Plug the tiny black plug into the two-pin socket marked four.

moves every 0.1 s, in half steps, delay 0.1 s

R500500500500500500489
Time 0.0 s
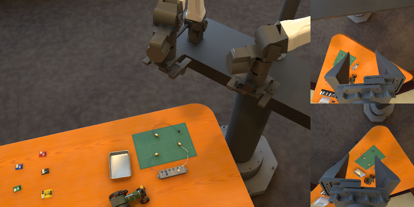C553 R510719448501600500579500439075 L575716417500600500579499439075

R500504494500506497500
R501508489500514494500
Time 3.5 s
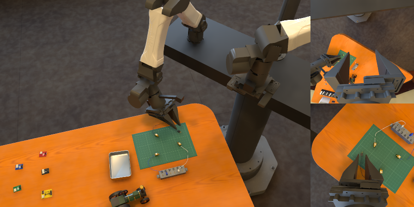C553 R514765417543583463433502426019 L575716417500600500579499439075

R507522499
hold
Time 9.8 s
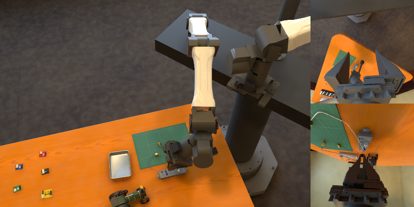C553 R504762374430570486524504403007 L575716417500600500579499439075

hold
hold
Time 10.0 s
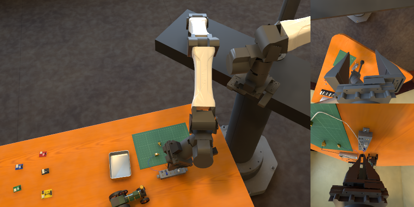C553 R504762374430570486524504403007 L575716417500600500579499439075

hold
hold
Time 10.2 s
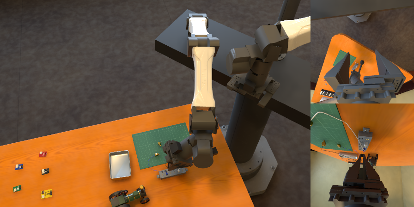C553 R504762374430570486524504403007 L575716417500600500579499439075

hold
hold
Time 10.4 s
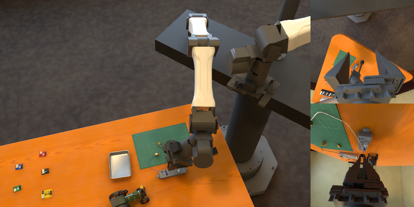C553 R504762374430570486524504403007 L575716417500600500579499439075

hold
hold
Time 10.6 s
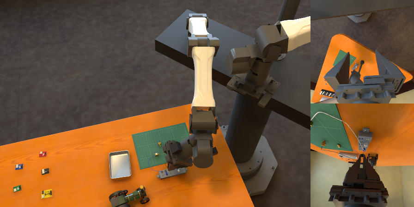C553 R504762374430570486524504403007 L575716417500600500579499439075

hold
hold
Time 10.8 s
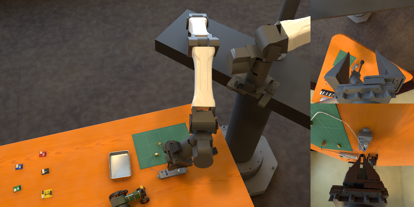C553 R504762374430570486524504403007 L575716417500600500579499439075

hold
hold
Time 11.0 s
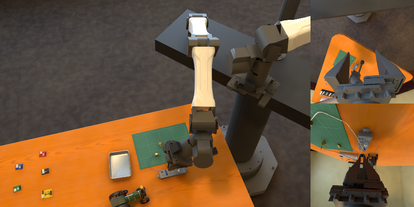C553 R504762374430570486524504403007 L575716417500600500579499439075

hold
hold
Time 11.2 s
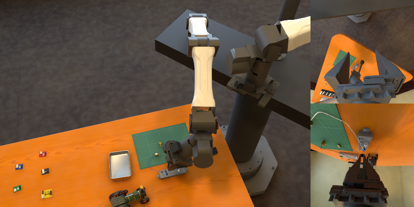C553 R504762374430570486524504403007 L575716417500600500579499439075

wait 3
R507514496499498501500
R512522492496498501500
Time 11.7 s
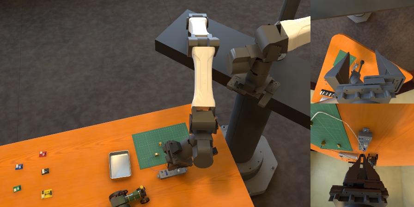C553 R504762374430570486524504403007 L575716417500600500579499439075

R509528498499498501500
R503526503503500500500
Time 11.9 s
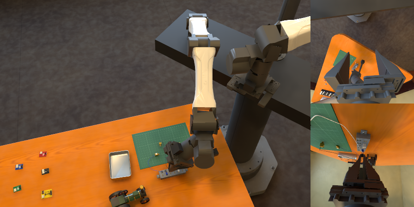C553 R505764373430570483525502403007 L575716417500600500579499439075

R500522508506500500500
R503520506
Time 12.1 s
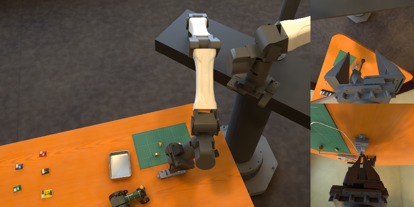C553 R505765373430570484525503403007 L575716417500600500579499439075

R501518507
hold
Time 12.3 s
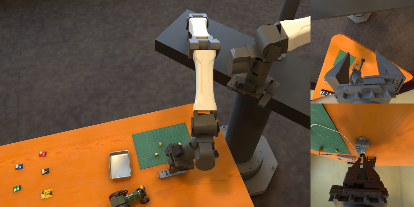C553 R505766373430570484525503403007 L575716417500600500579499439075

R504516507
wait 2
R501518507504500504500
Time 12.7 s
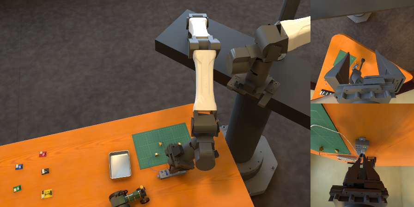C553 R505766373430570484525503403007 L575716417500600500579499439075

R503520506504500507500
R503522506502500511500
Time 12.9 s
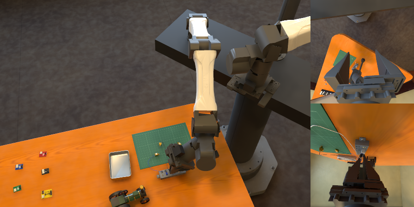C553 R505766373428568484525504403007 L575716417500600500579499439075

R503524506501500513500
R505532512502500509500
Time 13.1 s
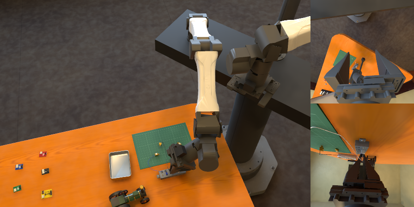C553 R505766373425564483525505403007 L575716417500600500579499439075

R508544517507500502500
R512556525512498495500
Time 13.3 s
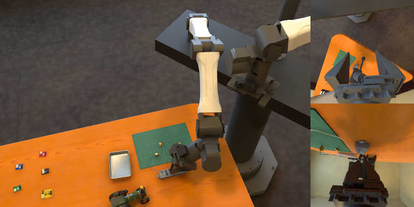C553 R505766373423562483525505403007 L575716417500600500579499439075

R513566532516498491500
R515568535518498490500
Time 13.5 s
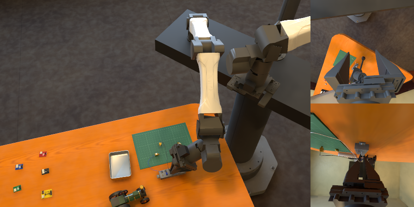C553 R505767373423561483525505403007 L575716417500600500579499439075

R517570536
R515570538519498488500
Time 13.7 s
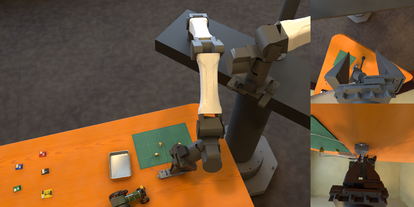C553 R506767373423561483525505403007 L575716417500600500579499439075

hold
hold
R513554529513498491500
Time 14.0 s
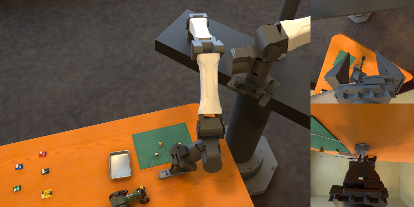C553 R505767373423561484525505403007 L575716417500600500579499439075

R509540522510498493500
R509530513506498495500
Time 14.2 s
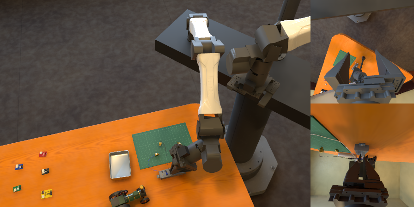C553 R505767373422561483524505403007 L575716417500600500579499439075

R505518509504500496500
R507510507
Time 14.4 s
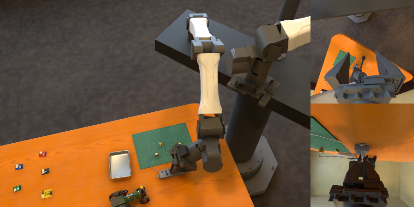C553 R505767373422560483524504403007 L575716417500600500579499439075

R503504506503498497500
R503502506
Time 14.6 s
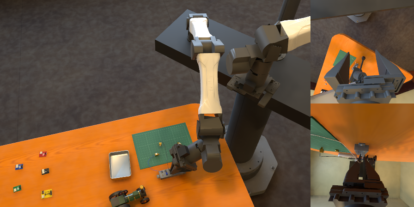C553 R505767373422561483524504403007 L575716417500600500579499439075

R505500506
R504498504
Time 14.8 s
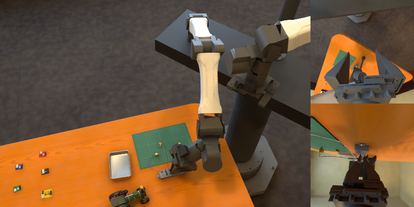C553 R505767373422561483525504403007 L575716417500600500579499439075

R503496506
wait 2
R503496506503500497510
R504496504503500497509
hold
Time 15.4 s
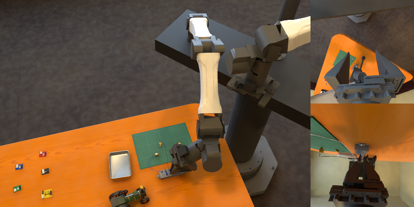C553 R505767373422561483524504403011 L575716417500600500579499439075

hold
R503490500
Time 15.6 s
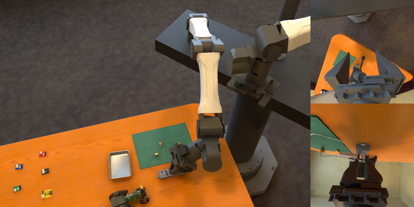C553 R505767374423561484524505403016 L575716417500600500579499439075

R508480500
R513466502
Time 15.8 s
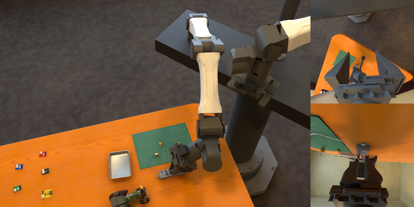C553 R506766374423561484525505403016 L575716417500600500579499439075

R518448505
R522434507499500499524
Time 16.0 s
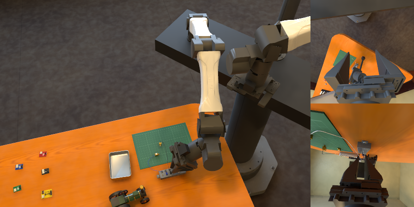C553 R506764375423561484525506403016 L575716417500600500579499439075

R525428510
R522438512
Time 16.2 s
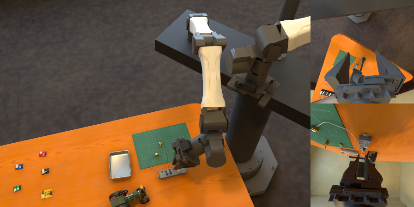C553 R508759375423562484525506403017 L575716417500600500579499439075

R516452512
R511470509
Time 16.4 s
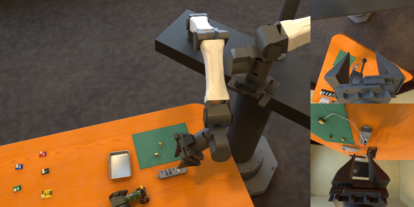C553 R511753376423562484525505403040 L575716417500600500579499439075

R504484504
hold
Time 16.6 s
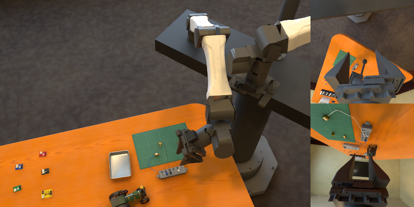C553 R512750377423562484525505403040 L575716417500600500579499439075

R503492500
hold
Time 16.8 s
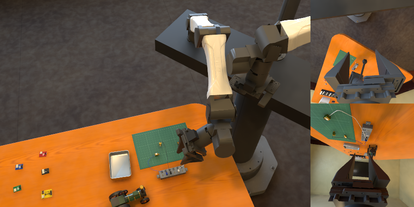C553 R512750378423562484525506403040 L575716417500600500579499439075

hold
hold
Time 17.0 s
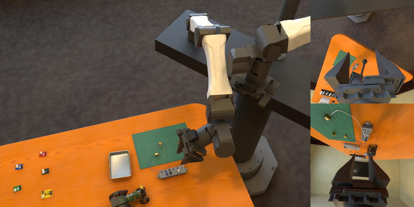C553 R512750378423562484525505403040 L575716417500600500579499439075

hold
hold
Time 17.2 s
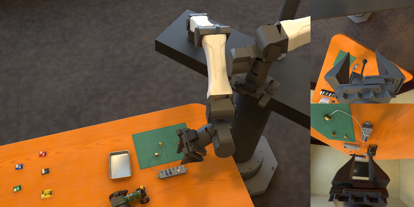C553 R512750378423562484525505403040 L575716417500600500579499439075

hold
hold
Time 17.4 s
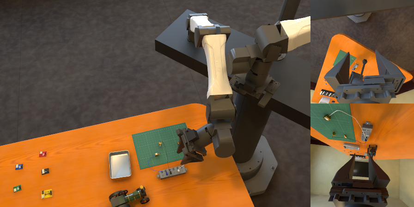C553 R512750378423562484525506403040 L575716417500600500579499439075

done
